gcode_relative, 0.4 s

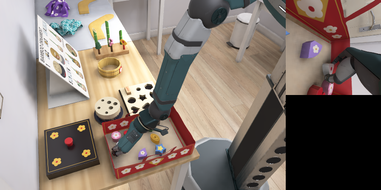R 597 218 27, 51 -28 -81, 48 88 0, 23, tips 15 19 124, 15 72 126, 7 43 71. Base. Camera 479 674 780, 4 -70 -71, -100 -6 0

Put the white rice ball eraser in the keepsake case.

G91 G1 X0.0 Y0.1 Z1.8 A0.0 B0.0 C0.0 S8.1
M100 (thumb) 0.0 1.2 0.0
M100 (index) -0.2 -1.2 0.1
M100 (middle) 0.0 0.1 -2.8
